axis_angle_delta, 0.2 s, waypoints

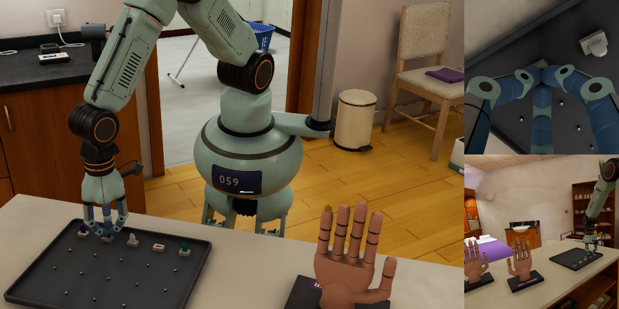R 443 -196 39, 0 0 -100, 86 50 0, 2, tips 0 -8 147, 7 4 148, -8 5 147. Base. Camera 1192 267 684, -85 -21 -48, -25 97 1

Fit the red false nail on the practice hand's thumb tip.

position: 0.0 0.0 0.0; gripper: 0.0; thumb: 0.0 0.3 -0.2; index: -0.4 -0.3 -0.3; middle: 0.4 -0.3 -0.3
base: 0.0 0.0 0.0
